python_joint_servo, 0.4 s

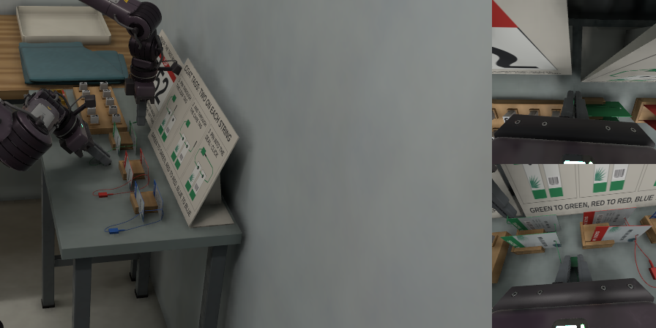R joints 48 20 -92 94 -7 -73 99, 509 30 17, 70 1 -71, 1 -100 0, 13. L joints 86 12 -115 45 -68 15 123, 624 167 47, 0 -1 -100, -6 -100 1, 3. Torso joints 719. Base. Camera 200 -1716 1050, 32 81 -50, 95 -30 12
right.servo_j([0.837, 0.355, -1.611, 1.635, -0.122, -1.269, 1.721])
right.gripper.move(0.013)
left.servo_j([1.496, 0.213, -2.011, 0.778, -1.179, 0.266, 2.142])
left.gripper.move(0.003)
torso.move(0.719)
base.move(0.000, 0.000, 0.000)

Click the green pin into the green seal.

right.servo_j([0.850, 0.351, -1.624, 1.631, -0.149, -1.266, 1.759])
right.gripper.move(0.000)
left.servo_j([1.599, 0.176, -2.180, 0.888, -1.088, 0.389, 1.624])
left.gripper.move(0.004)
torso.move(0.721)
